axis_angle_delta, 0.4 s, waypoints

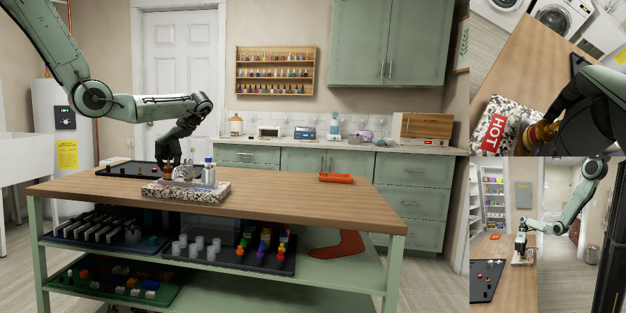R 533 -125 912, 0 0 -100, 3 100 0, 17, tips 19 31 149, 20 81 150, 8 53 90, -13 48 79. Base. Camera -340 -804 1143, 89 42 -17, 43 -90 2

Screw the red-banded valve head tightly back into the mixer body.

position: -0.1 -0.1 0.0; rotation: -0.01 -0.01 -1.00 2.3; gripper: 0.0; thumb: 0.3 3.0 -1.0; index: 0.5 -2.9 -1.0; middle: 0.0 -0.1 -0.5; ring: 0.0 0.0 -0.5
base: 0.0 0.0 0.0
